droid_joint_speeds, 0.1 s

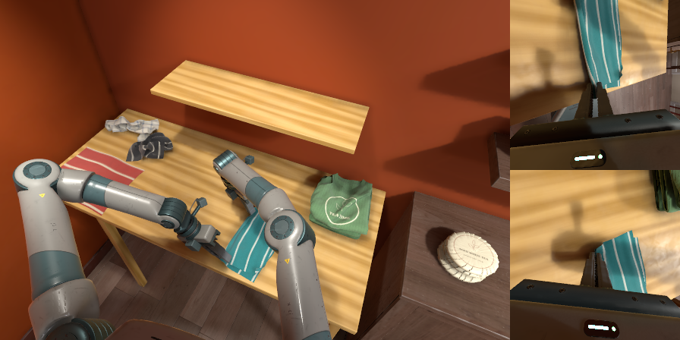R joints 97 -23 -115 41 -79 87 86, 683 160 29, 13 -26 -96, -43 -88 19, 3. L joints 107 58 -121 134 86 -39 76, 472 155 36, 14 -53 -84, 0 -85 53, 10. Torso joints 589. Base. Camera 70 -114 983, 62 26 -74, 41 -91 2

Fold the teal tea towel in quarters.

[-0.03, -0.04, 0.04, -0.19, 0.06, 0.08, -0.16, 0.83, 0.01, 0.03, 0.00, -0.02, 0.07, 0.00, -0.08, 0.78, 0.000, 0.000, 0.000, 0.00]
